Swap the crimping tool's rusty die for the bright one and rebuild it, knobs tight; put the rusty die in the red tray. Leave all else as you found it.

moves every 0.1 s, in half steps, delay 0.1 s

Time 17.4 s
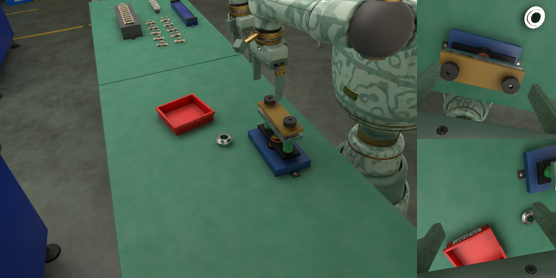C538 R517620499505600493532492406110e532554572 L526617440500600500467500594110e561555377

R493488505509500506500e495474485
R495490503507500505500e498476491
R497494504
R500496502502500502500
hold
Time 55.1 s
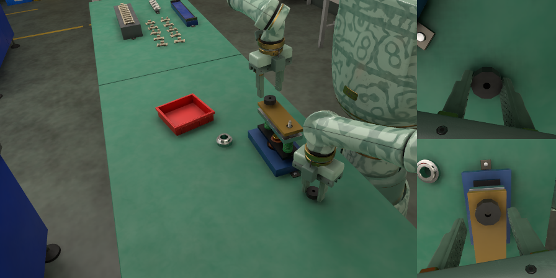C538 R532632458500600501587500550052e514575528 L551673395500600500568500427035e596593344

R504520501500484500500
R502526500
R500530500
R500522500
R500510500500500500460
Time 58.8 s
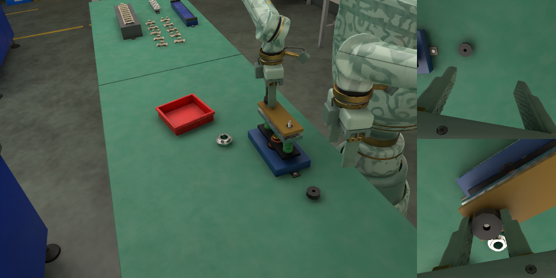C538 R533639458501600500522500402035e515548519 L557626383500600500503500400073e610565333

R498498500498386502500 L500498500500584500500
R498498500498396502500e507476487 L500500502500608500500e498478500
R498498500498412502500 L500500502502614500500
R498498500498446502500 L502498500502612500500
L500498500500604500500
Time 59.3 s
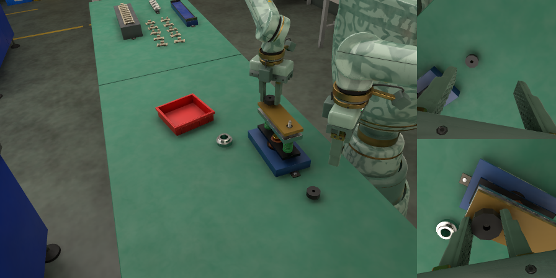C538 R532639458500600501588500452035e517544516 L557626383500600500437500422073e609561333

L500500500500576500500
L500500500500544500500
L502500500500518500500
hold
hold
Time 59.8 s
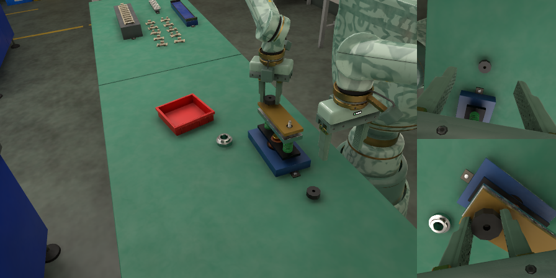C538 R532639458500600500592500460035e517544516 L558626383500600500405500469073e609559333

hold
hold
hold
L498500500
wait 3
R498498498500546500510
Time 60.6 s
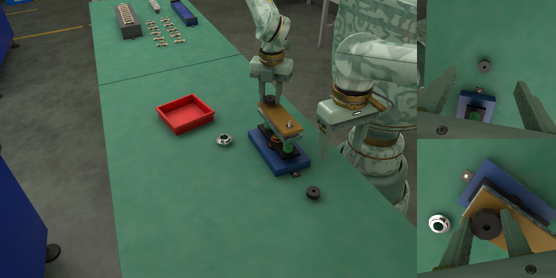C538 R532639458500600500592500460035e517544516 L557626383500600500405500469073e609559334

R498498498500594500500
R500500500498616500500
R502500502498618500500
R502500502500616500500
R502500500500616500500
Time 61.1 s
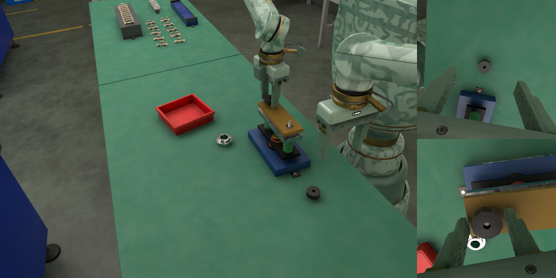C538 R532639458500600500522500402045e516548518 L557626383500600500405500469073e609559334

R502500500500616500500
R500498500498616500500
R500500500498616500500
R502500502500618498500
R502500500500616498500
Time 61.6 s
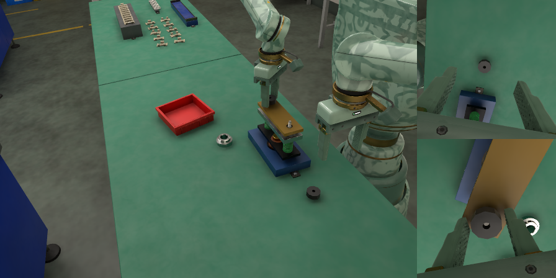C538 R532639458500600500426500433045e514554521 L557626383500600500405500469073e609559334

R500500500500616500500
R500500500500616500500
R502498500500616500500
R502498500500614500500
R500500500500614500500
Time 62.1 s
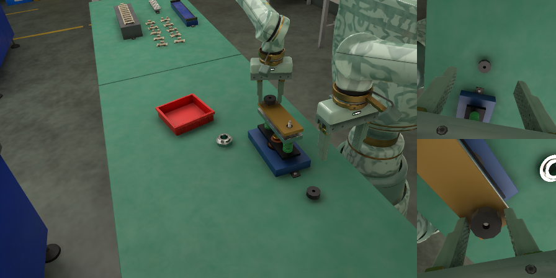C538 R532639458500600500405500530045e513560524 L557626383500600500405500469073e609559334

R500500502500616500500
R500500502500618500500
R502500500500616500500
R502500500500616500500
R502500500500614500500
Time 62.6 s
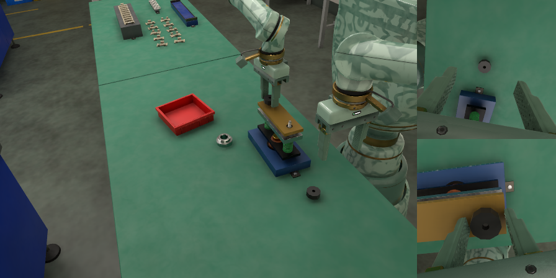C538 R532639458500600500478500598045e513569526 L557626383500600500405500469073e609559334

R500500502500616500500
R500500502500616500500
R500500500500618500500
R502500500500616500500
R502500500500610500500
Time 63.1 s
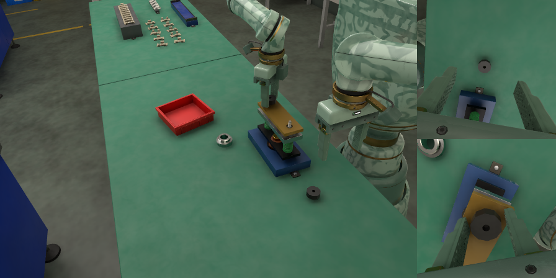C538 R532639458500600500574500567045e514578528 L557626383500600500405500469073e609559334

R502500500500586500500
R500500500500560500500
R500498500500534500500
R500498500500518500460
R502500500500506500460
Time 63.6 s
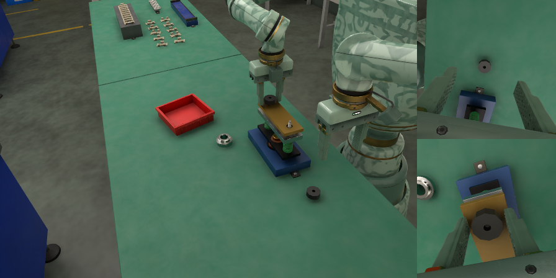C538 R532639458500600500597500523040e515582528 L557626383500600500405500469073e609559334

R502500500500494500460
R500500500500476500500
R500500500500454500500
R500500500500424500500e494470499
R502500500500398500500
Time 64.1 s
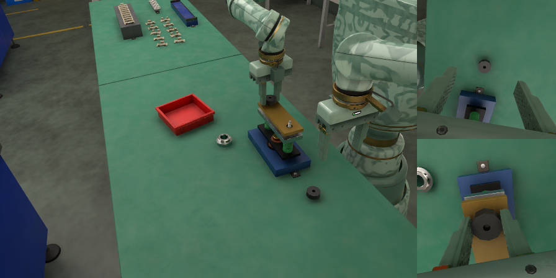C538 R532639458500600500585500552035e514579528 L557626383500600500405500469073e609559334

R502500500500386500500
R502500500500384500500
R502500500500384500500
R502500500500384500500
R504500503500384500500
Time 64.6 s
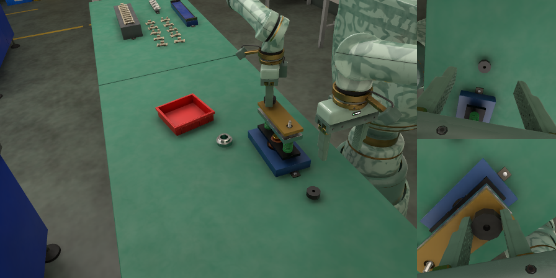C538 R532639457500600500498500600035e513570526 L557626383500600500405500469073e609559334

R504498503500384500500
R504498503500382500500
R504498503500384502500
R504498503500382502500
R501498504500382500500
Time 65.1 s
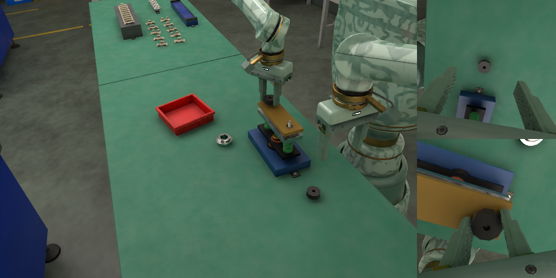C538 R532639457500600500418500558035e513564525 L557626383500600500405500469073e609559333

R501498504500384500500
R501498504500384502500
R501498504500382502500
R499498504500384502500
R499498504500384502500
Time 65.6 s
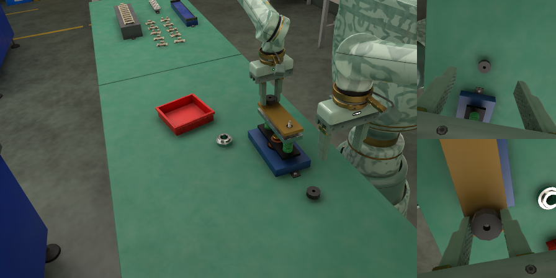C538 R532639457501600500409500458035e514557523 L557626383500600500405500469073e609559334

R499498504500384502500e507466487
R497498504500382502500
R497498504499384504500
R498498502499384504500
R498498502500384502500
